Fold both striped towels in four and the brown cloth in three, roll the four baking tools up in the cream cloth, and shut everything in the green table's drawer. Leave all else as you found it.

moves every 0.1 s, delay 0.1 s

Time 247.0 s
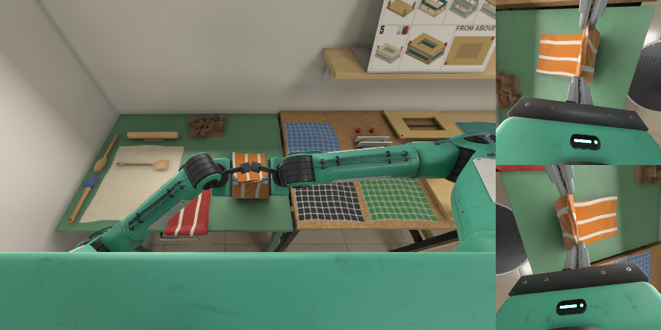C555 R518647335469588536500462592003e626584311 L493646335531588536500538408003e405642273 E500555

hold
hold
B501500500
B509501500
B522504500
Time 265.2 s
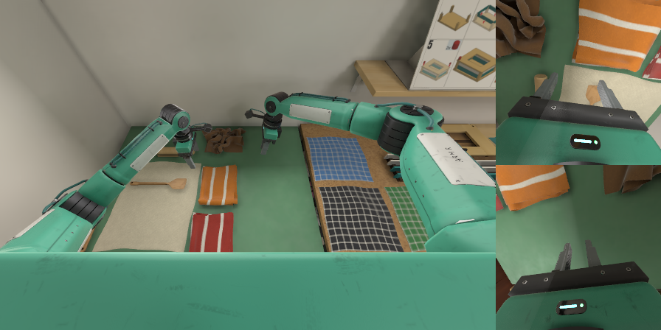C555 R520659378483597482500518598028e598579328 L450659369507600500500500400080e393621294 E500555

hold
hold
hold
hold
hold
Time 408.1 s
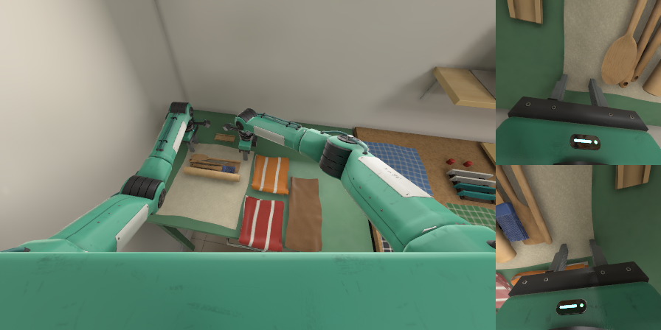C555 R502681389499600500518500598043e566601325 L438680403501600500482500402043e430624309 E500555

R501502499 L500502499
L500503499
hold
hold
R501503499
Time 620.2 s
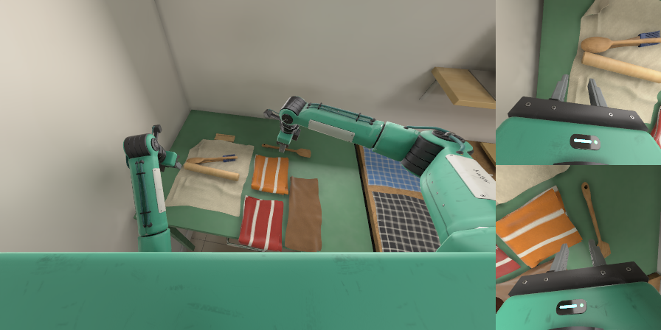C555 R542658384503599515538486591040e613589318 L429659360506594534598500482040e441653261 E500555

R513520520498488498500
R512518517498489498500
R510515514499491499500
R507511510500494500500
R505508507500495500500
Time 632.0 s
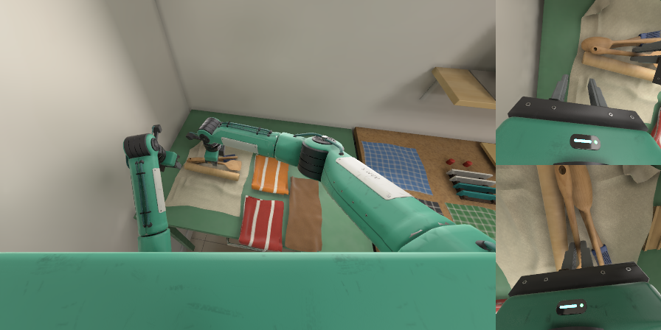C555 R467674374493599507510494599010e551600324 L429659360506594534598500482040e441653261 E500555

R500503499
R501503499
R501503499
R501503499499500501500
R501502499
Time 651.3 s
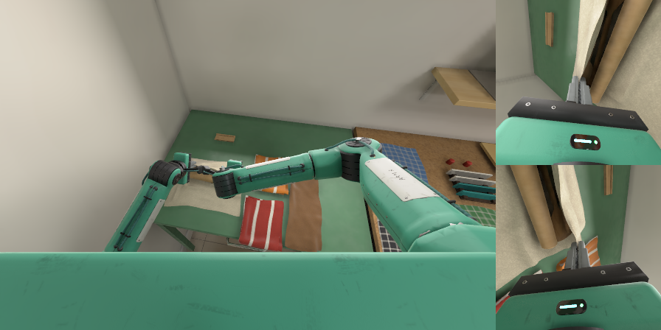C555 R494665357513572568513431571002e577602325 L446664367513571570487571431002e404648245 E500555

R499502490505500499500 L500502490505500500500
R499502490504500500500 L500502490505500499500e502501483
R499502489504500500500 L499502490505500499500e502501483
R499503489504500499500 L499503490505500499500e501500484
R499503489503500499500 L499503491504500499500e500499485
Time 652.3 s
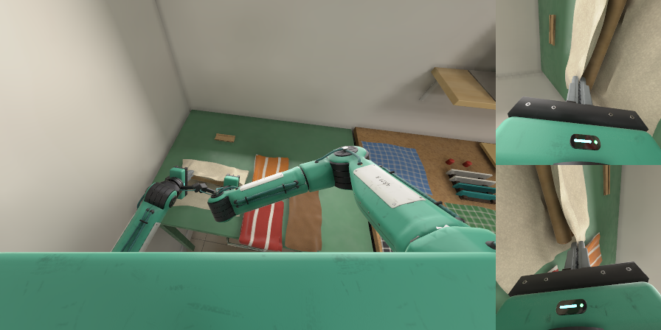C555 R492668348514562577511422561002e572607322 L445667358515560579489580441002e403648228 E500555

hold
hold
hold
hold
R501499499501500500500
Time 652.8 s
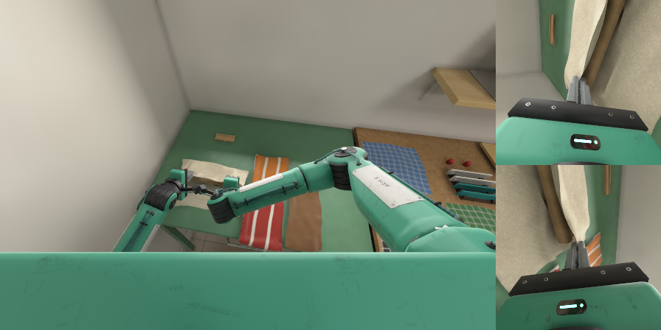C555 R492668347514562577511422561002e572608322 L445668358515559580489581442002e403648227 E500555

hold
hold
hold
R501500498 L501499498
R500500497 L500499496501500500500
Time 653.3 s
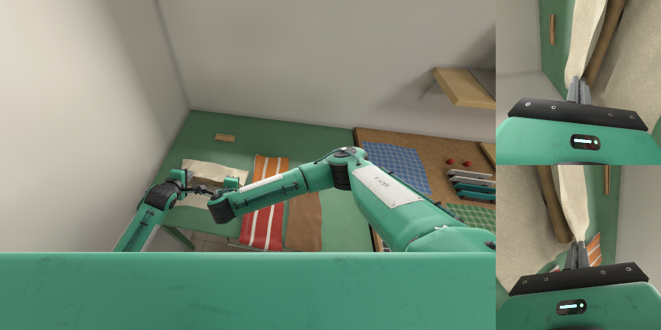C555 R492668347514562577511421561002e572608322 L445668358515559580489581442002e403648227 E500555

R500500495501500500500 L500500494
R500500494 L500500494502500500500
R500501493501500500500 L500500494
R500501494501501500500e495500500 L500500493502499499500
R500500495 L499500494
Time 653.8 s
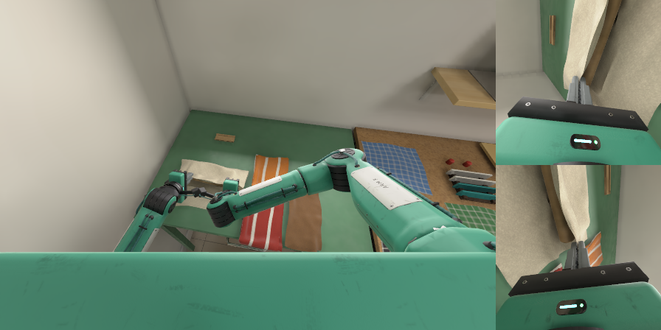C555 R492669345514561578511421560002e570609321 L444668355515557581489582444002e403647223 E500555

R500499497501500500500 L500500496501500500500
hold
R501500499 L501499498
hold
hold
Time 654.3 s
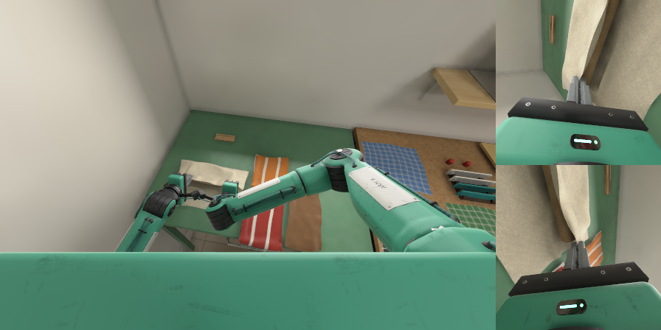C555 R492669344515560579511420559002e570609321 L444669354515556581490583445002e403647222 E500555

hold
hold
R501497500500500500526 L501497500500500500526
R501495501 L501495501
R501495501 L501494502
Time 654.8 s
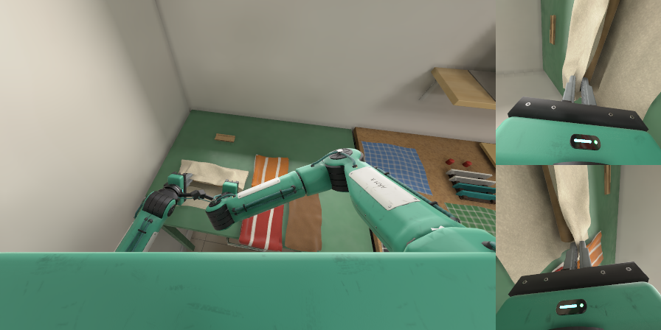C555 R492669344515560579511420559016e570609321 L444668354515556581490583445023e403647222 E500555

R501496501 L501495502
R501497501
hold
hold
R501499499
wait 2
R501498497 L501498498
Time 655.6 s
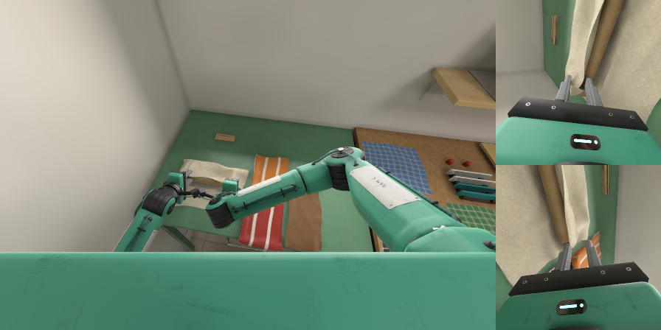C555 R492668345515560579511420559028e570608322 L444667355515556581490583445028e403647223 E500555

R500497496 L501497496
R500496494 L500496493
R500495493 L499495492
R499494491 L499494491
R499492490 L500493490501500500500
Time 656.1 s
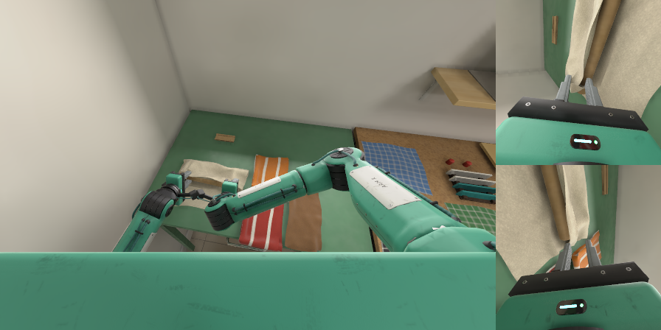C555 R491666342515560579511420559028e570608322 L444665352515556581490583445028e402646221 E500555

R499491490 L499492489
R499491491502499501500 L499491489502500500500
R499490491503496502500 L499490490503500500500
R500490491504495503500 L499489491504500499500
R500490493505495503500 L500489493505500499500
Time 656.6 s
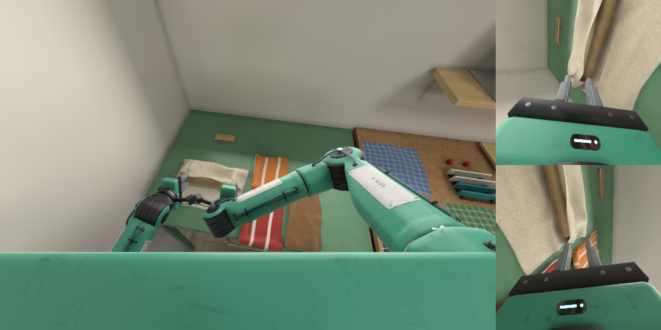C555 R490661337510557581511418557028e571608322 L443661347516552584491585448028e400644215 E500555

R500492494504495503500 L500491494505500499500e504500490
R500493497504496502500 L501493496504500499500
R501494498503497502500 L501494498503500500500
R500496499502498501500 L500496499502500500500
Re499496502
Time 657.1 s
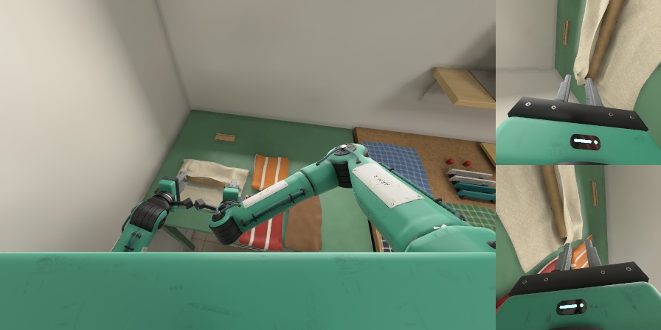C555 R490658336502553585510415552028e572606323 L443657346516547587491588454028e402644211 E500555

hold
R501499499
hold
hold
L502499499
hold
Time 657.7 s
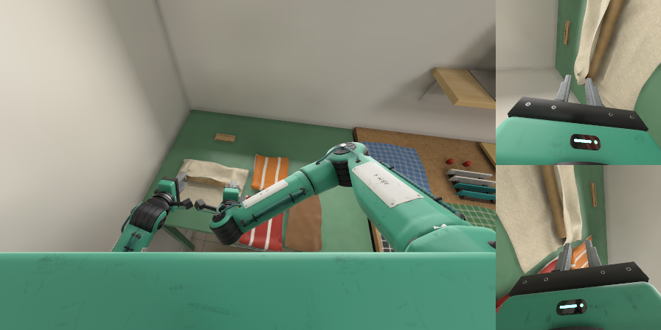C555 R490658336502552585510415552028e572605324 L442657345516547587492588454028e401644211 E500555

hold
hold
R500496500502499500540 L502496500502500500540
R498492502504498500540 L502492500504501499540
R496488505507497501540 L502488502506502498540
R494485508510496501540 L503485504508502498540
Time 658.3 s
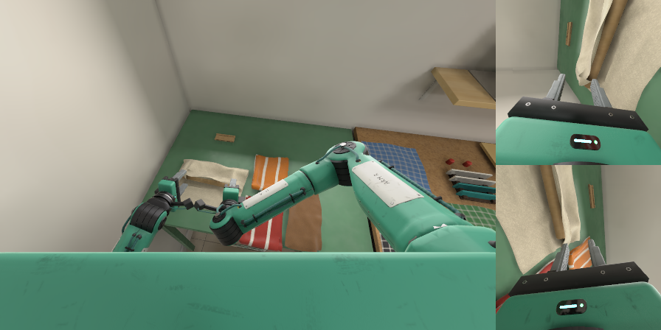C555 R489656337500549587509413549060e571604324 L443656346518543588492590457073e401643210 E500555

R492483512512494500540 L505483509509503498529
R490483516514494500521 L506483513511503497500
R488486519514494500500e490486507 L506486516511503497500
R487489520513494500500e489486507 L507489516511503497500
R485492520511495500500 L508492518510503497500
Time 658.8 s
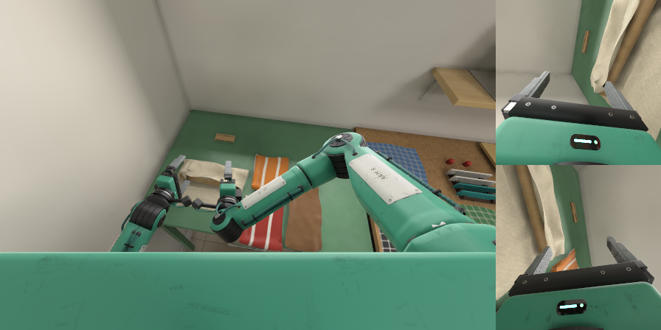C555 R485649344492530595506405531110e568599327 L445649351523528593495596473110e401644213 E500555

R485495520509496499500 L508495518508503498500
R485495520508496499500 L508495519507502499500
R486496520507497499500 L508497520506502499500
R487497521507497500500e489494502 L508497521506502499500
R489498522507496500500 L508497522506502499500
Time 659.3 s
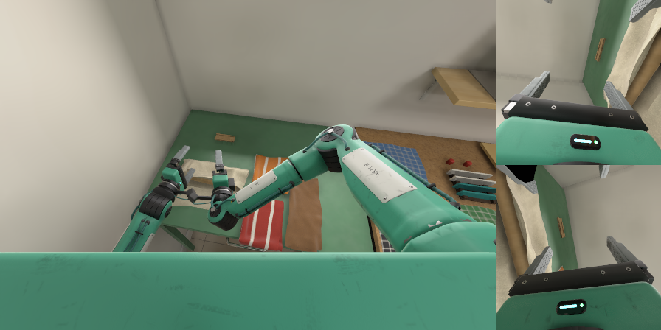C555 R476646355485514598502401514110e562595329 L449646362528513595497599487110e402646222 E500555

R494498523507497499500 L508498523506502498500
R499499522506498499500 L507499524506502499500
R501499522505498499500 L507500524504501499500
R504501521e500495502 L506501523502500500500
R505502518502500500500 L505502520502500500500
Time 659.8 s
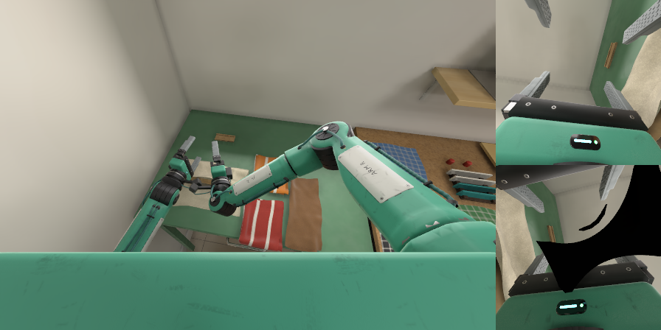C555 R473646368480502598500400503110e560593329 L453646375532503595500600498110e405649234 E500555

R504503515 L504503517
R504503511 L503503513501500500500
R504501508 L502501509
R503500503501500500500 L501499504
hold
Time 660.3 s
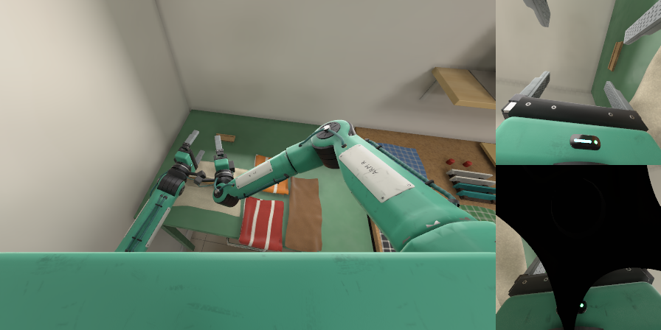C555 R475648376480501598500400501110e560592329 L454647384532500595500600500110e407649243 E500555

hold
L501499499
hold
R501500499 L501500499
R501502499 L500502498
R500503497 L500504497
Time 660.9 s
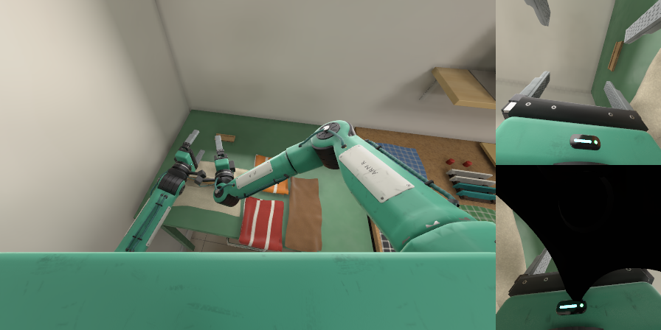C555 R475648376480500598500400500110e560593329 L454648384532500595500600500110e407649243 E500555

R500504496 L500505497
R500506496 L501505496
R500507497e501510496 L501506496
R500506497e504512495 L501506496
R501505496e505512495 L500506497
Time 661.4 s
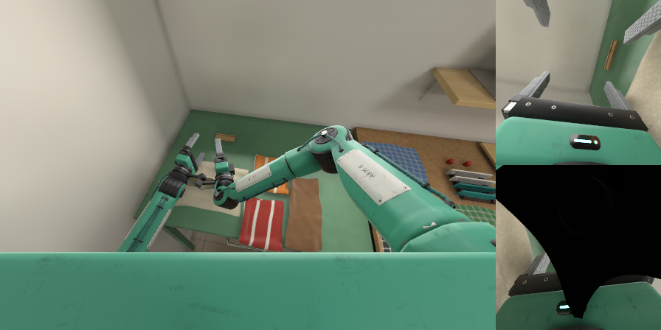C555 R474652374480500598500400500110e560597327 L454651382532500595500600500110e408650241 E500555

R501504497 L500504497
R501503498 L500502498500500499500
L501500498
hold
R501499499 L501499499
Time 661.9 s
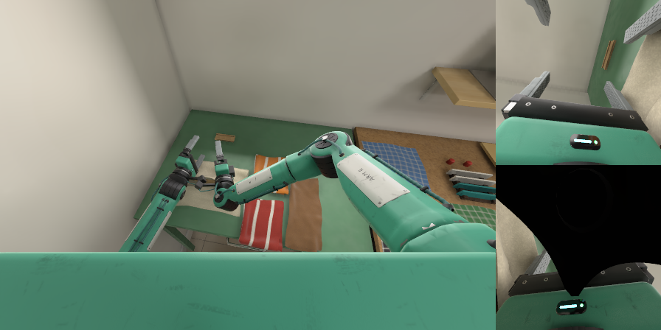C555 R474653374480500598500400500110e561599326 L454653382532500595501600500110e408650240 E500555

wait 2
R501500499
R501501499 L501499499
R501501499 L501500499
R501501499
R501501499
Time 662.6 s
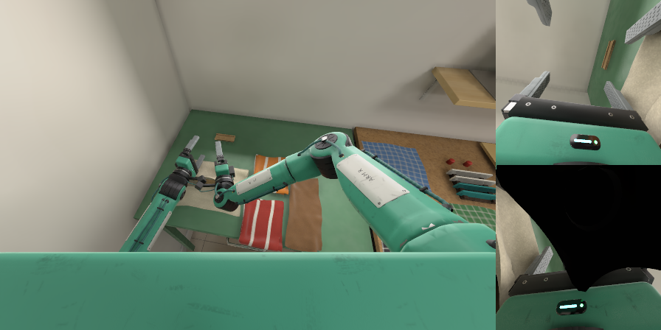C555 R474654374480500598500400500110e560599326 L454653382532500595501600500110e408650240 E500555

R501501499
R501501499
R501501499 L501500499
hold
hold
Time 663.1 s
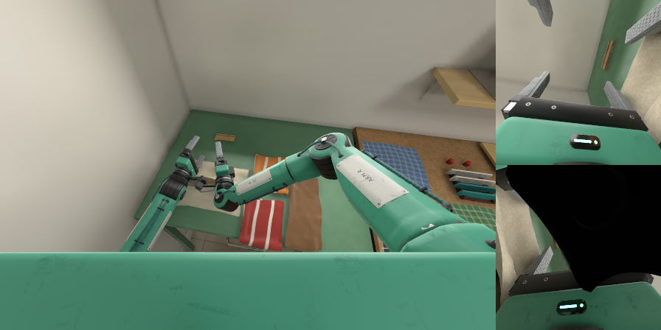C555 R474654374480500598500400500109e560600326 L454653382532500595501600500110e408650241 E500555

hold
hold
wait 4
R501501499 L501500500
R501501499500500500500
hold
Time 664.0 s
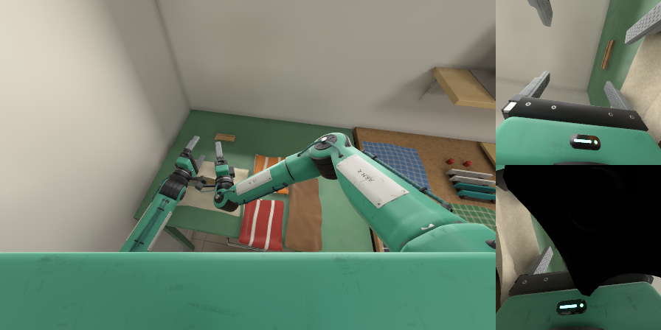C555 R474654374480500598500400500109e560600326 L454654382532500595501600500110e408650241 E500555

hold
hold
hold
hold
L501500499
R501501500
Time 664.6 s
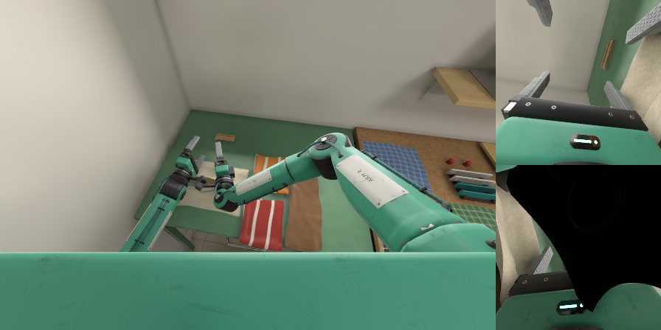C555 R474655374480500598500400500109e560600326 L454654382532500595501600500110e408650241 E500555

hold
hold
L500500499
hold
hold
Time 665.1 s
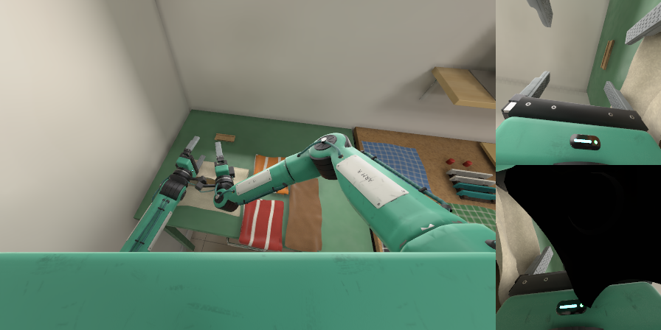C555 R474655374480501598500400501109e560600326 L454654382532500595501600500110e408650241 E500555

hold
R501500498 L501499498
R501500497 L501500497
R501500495 L500500495
R500501493 L500499492
R500501492 L499499491
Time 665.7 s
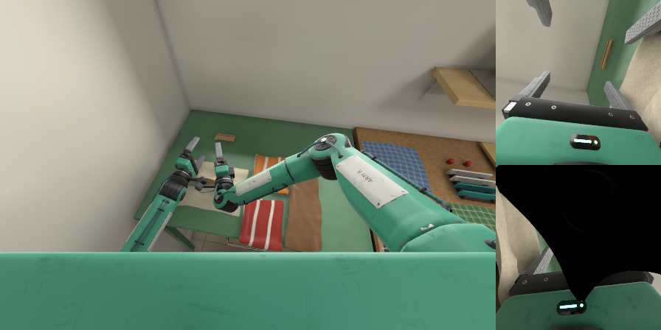C555 R474655373480501598500400501109e560601326 L453654381532500595500600499110e408650239 E500555

R500501491 L499500491
R500500492 L499500491
R500500492 L500499491
R500501491 L500499491
R499501491 L500500491
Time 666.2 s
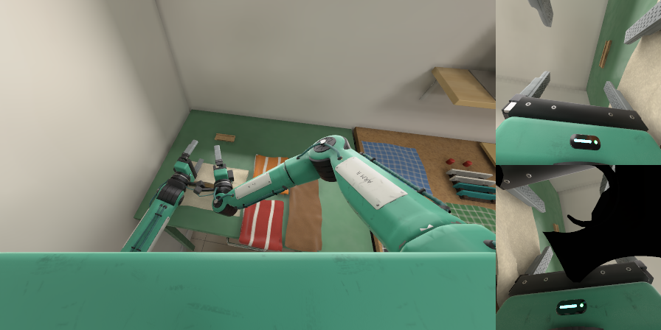C555 R473655369480501598500400501109e560602325 L453654377532500595500600499110e407650235 E500555

R499500491 L499500491
R500501491 L499499491
R500501492 L499499491
R500500492 L499499491
R500501491 L500499491
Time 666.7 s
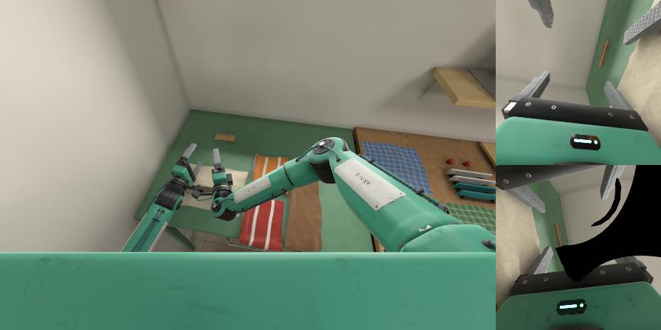C555 R472655366480501598500400501108e559603325 L452654373532500595500600499110e407649231 E500555

R500501491 L500499491
R500501492 L500499492
R500501494 L500499494
R501501495 L500500496
hold
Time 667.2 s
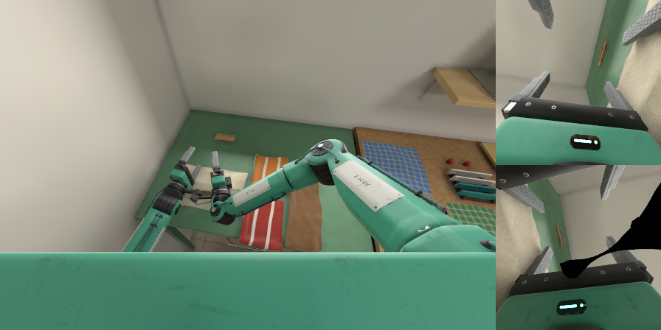C555 R472655362480501598500400501108e559604324 L451654369532500595500600500110e406649227 E500555

L501499499
L501499499
R501499500500500500494 L501500499500500500500
L500495501
hold
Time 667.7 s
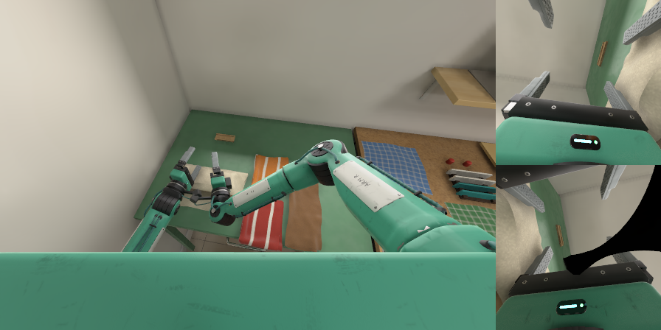C555 R472654362480501598501400501100e559604324 L451653369532500595500600500110e406649227 E500555

hold
hold
hold
R501496499500500500509 L501495499
R501491498499500500500 L501491498499499501500
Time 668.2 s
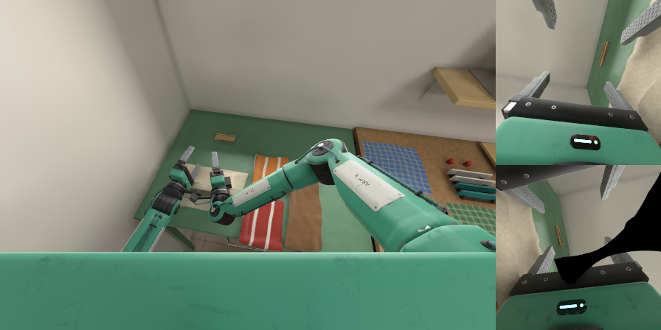C555 R472654362480500598501400501100e559603324 L451653369532499595501600500110e406649227 E500555

R502487497497500501500 L501488497497497501500
R503487496495501501500 L501488496494497502500
R505491495491502501500 L501491496490497503500
R506496494486504501500 L500496495486496504500
R507499493484505501500e510496502 L500499494484496505500
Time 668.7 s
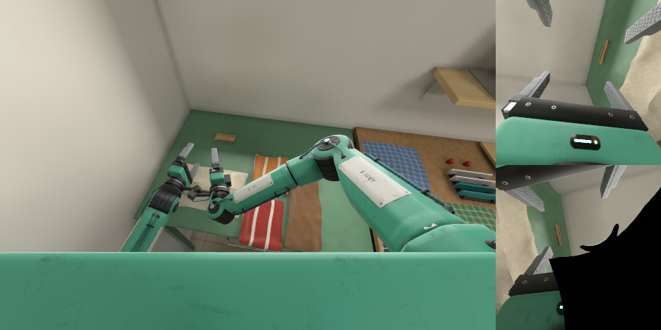C555 R472649361482508598502400509109e562601326 L451648367528509596498600491110e406649226 E500555

R509500493484505502500e510496502 L500500494484497505500
R509500494484505502500 L500501494484497504500
R508500494484504502500 L500501494485496504500
R506499496490503501500 L500499496491498503500
L501499498
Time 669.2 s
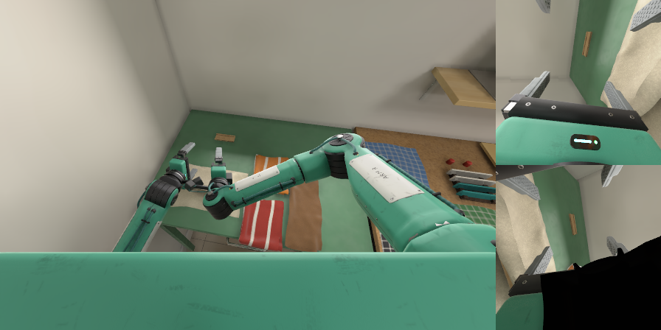C555 R476650357489537592506408538109e568600326 L451649365519538590492592463110e405649230 E500555

hold
hold
R504500497494502501500 L501500497493498502500e505503508
R508500495487504501500 L500500495487497503500
R509500494483504501500 L501500495484497504500
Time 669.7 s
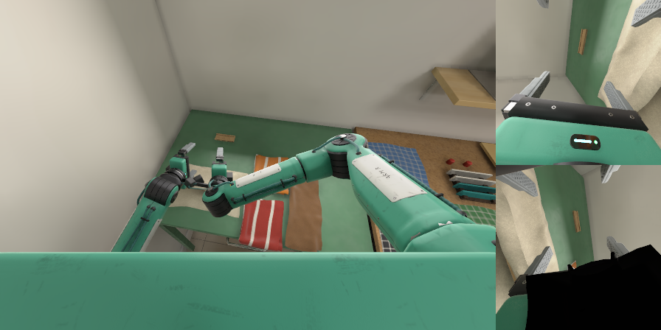C555 R477650357491543590508410544109e570600326 L450649364517544588491590457110e406649232 E500555

R508501494483504501500 L500502496484498504500
R506503494483503501500e508498500 L500503496484499504500
R507504495483503500500e508497501 L500503496483500504500
R507504495483503500500 L500504496483500504500
R507506495483503500500 L500506496483500504500e506499529
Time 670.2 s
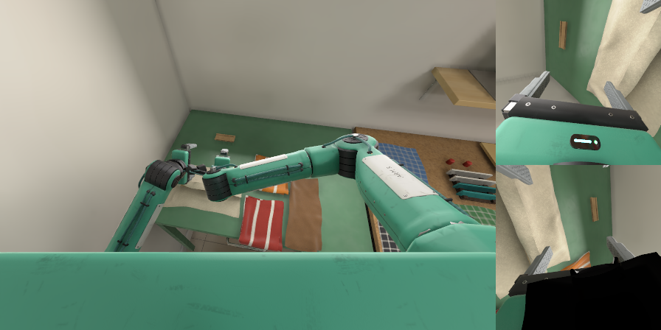C555 R481651354496569573512428569109e574600326 L450651362511569571487572432110e405649246 E500555

R507508495483502501500 L500507496483500504500
R507509495483502501500 L501508496484500504500
R506510495483503500500 L501509496484500504500
R505510495483503500500 L500509497484500504500
R505510495485502500500 L499508498486500504500
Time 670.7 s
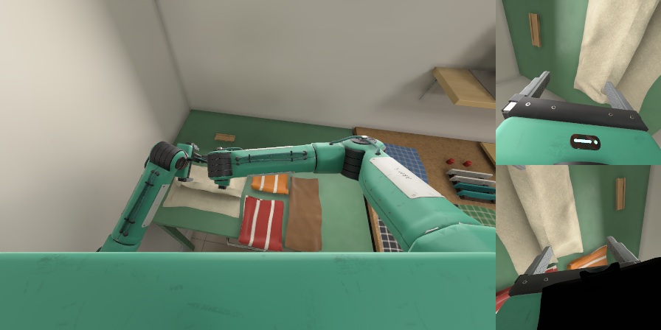C555 R484656352499588547516453587109e578601325 L450656360505588547482547414110e408647259 E500555

R505508496488502500500 L500507497488500503500
R504506497491501500500 L501505497490500502500
R503504498494501500500 L501503498493500501500
R502502498496501500500
L500500499499500501500
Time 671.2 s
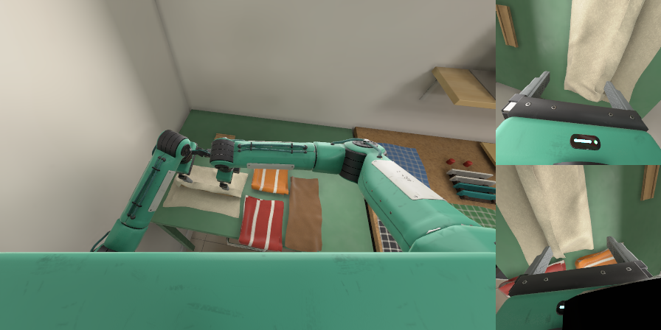C555 R486660350500596527519473594109e578603324 L450659359501596527481527406110e410645269 E500555

R500499499
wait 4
L500499499
hold
hold
hold
R501501499 L501502499
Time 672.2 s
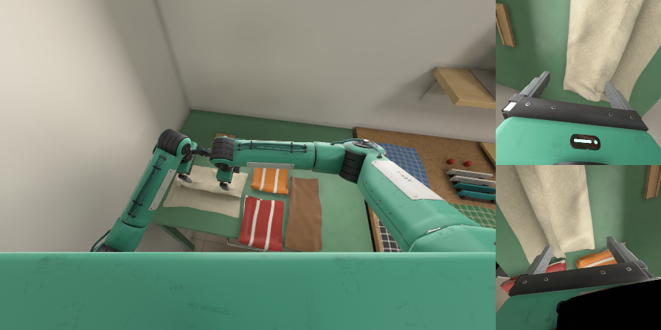C555 R486660350500596527519474595109e578603324 L449660359500596527480526406110e410645269 E500555

R501504499 L500505498
R501508498 L500507497
R500509498 L500509496500499500500
R500510498 L500510496
R500510498 L500510496e503503494
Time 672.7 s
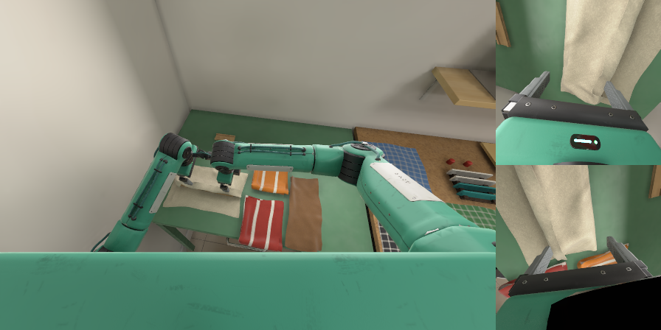C555 R486664350500596527519474595109e578605323 L449664358500596527481526405110e410646267 E500555

R501508498 L500508497
R501505498e500499500 L501506497
R501502498 L500502498500500500500
R500500499
hold
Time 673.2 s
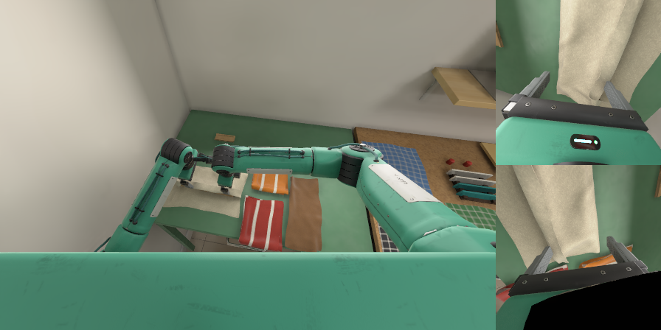C555 R486668349500596527519474595109e578606322 L449667357500596526481526405110e410647264 E500555

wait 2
R501499499 L501499499
R501500499
R501501499 L501501499
R501502499500499500500 L501502499
R500502499 L501502499
R500502499 L501501499
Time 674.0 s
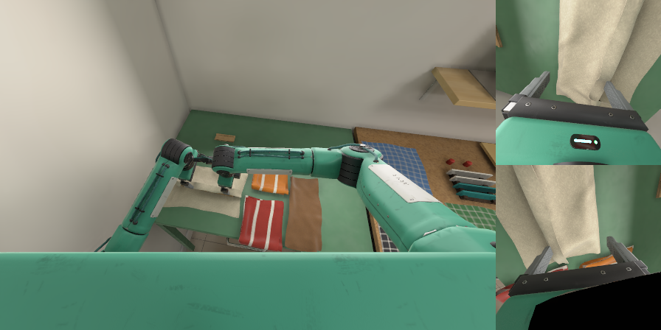C555 R486669349500596526519474595109e578606322 L449668357500596526481526405110e411647264 E500555

R501502499 L501501499
R501502499 L501502499
R501501499 L500502499
R501501499 L500502499
R501502499 L500501499
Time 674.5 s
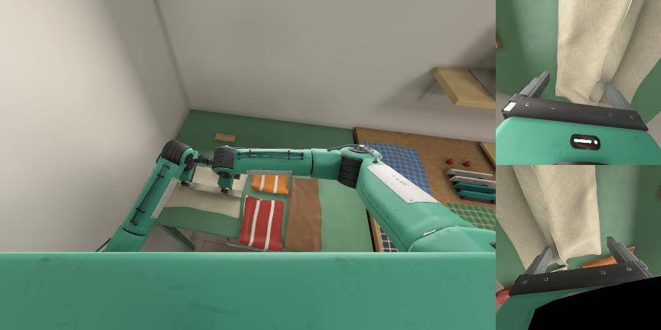C555 R486670349500596526519474595109e578606322 L449669357500596527481526405110e411647263 E500555

R501503499 L501502499
R500502499 L501502499
R500502499 L501502499
R500502499 L501501499
R501501499 L501501499
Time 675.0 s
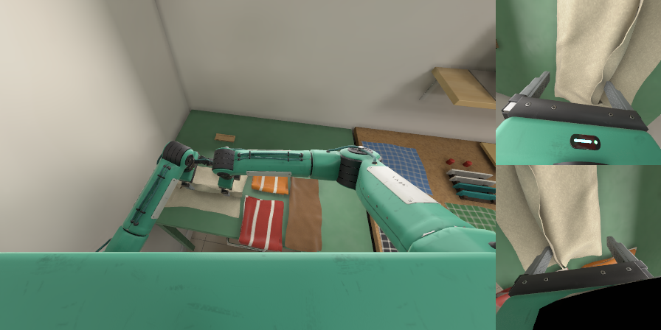C555 R486672349500596526519474595109e577607321 L449671357500596526481526405110e411647263 E500555

hold
hold
hold
hold
hold
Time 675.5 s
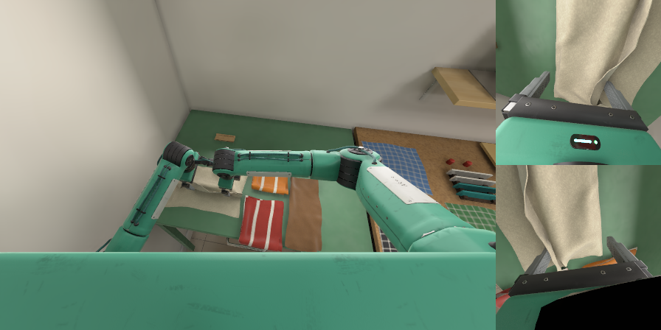C555 R486672349500596526519474595109e578607321 L449671357500596526481526405110e411647263 E500555

hold
hold
hold
R500499497 L500499497
R500499495 L500498495
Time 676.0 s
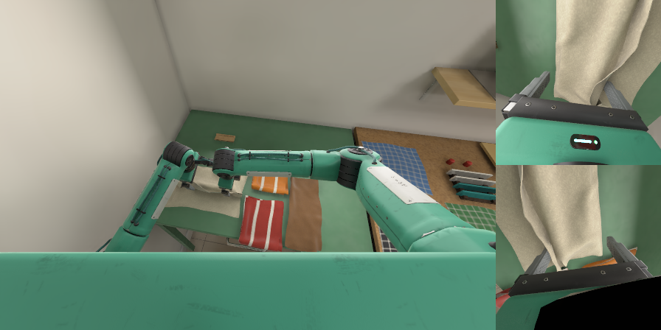C555 R486672349500596526519474595109e578607321 L449671357500596527481526405110e411647263 E500555

R499499493 L499498493
R499499492 L499498492
R499499490 L498499490
R499499489 L498498489500501500500
R498498489 L499498489
